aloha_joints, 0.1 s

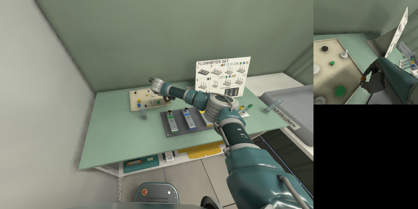R joints 72 16 -90 67 -140 91 -70, 659 -74 899, 1 0 -100, 59 -81 1, 5, tips 15 32 124, 15 60 126, 7 44 67, -10 40 59, -21 40 54. Torso joints 761. Base. Camera 132 0 1478, 64 1 -77, 2 -100 0
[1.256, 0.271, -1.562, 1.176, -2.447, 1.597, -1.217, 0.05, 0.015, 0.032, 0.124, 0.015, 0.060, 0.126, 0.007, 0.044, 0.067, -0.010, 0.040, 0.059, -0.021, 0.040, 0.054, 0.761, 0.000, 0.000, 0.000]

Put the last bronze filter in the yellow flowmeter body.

[1.291, 0.443, -1.574, 1.389, -2.441, 1.548, -1.318, 0.00, 0.016, 0.041, 0.122, 0.017, 0.051, 0.123, 0.007, 0.044, 0.065, -0.010, 0.041, 0.058, -0.021, 0.040, 0.053, 0.761, 0.000, 0.000, 0.000]
